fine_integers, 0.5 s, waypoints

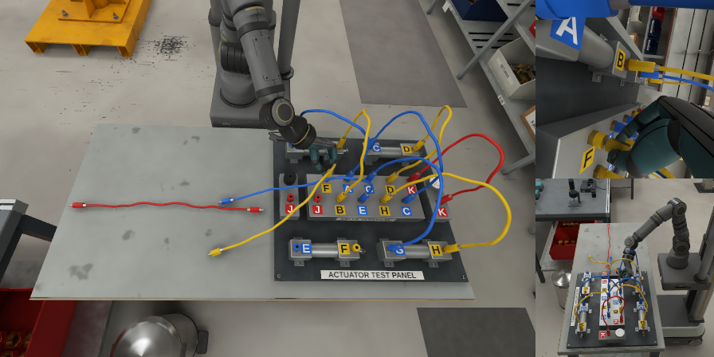R 439 265 904, 64 33 -69, -49 87 -4, 4, tips 12 28 104, 13 51 105, 6 38 53. Base. Camera 753 80 1482, -45 4 -89, -2 100 5
43865,26480,90420,-6067,22661,2087,389,1164,2771,10358,1299,5082,10542,573,3759,5269,0,0,0

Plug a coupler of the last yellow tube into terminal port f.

43706,26392,92254,-6083,23441,2352,893,1172,2374,10368,1295,5415,10555,570,3765,5267,10,-4,1
